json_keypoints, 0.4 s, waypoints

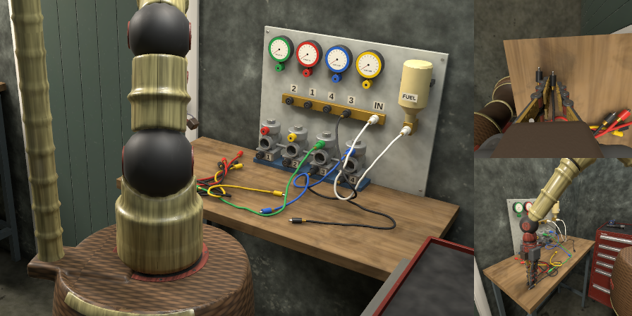R 622 161 22, 2 7 -100, 92 -38 -1, 13. Base. Camera -915 -298 746, 91 15 -39, 18 -98 3
{"arm": {"points": [619.3, 152.7, 141.4, 606.3, 167.3, 21.8, 636.8, 154.6, 21.5]}, "base": [0.0, 0.0, 0.000]}

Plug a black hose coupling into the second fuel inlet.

{"arm": {"points": [588.3, 95.6, 259.6, 585.6, 109.2, 140.0, 601.1, 96.6, 139.9]}}
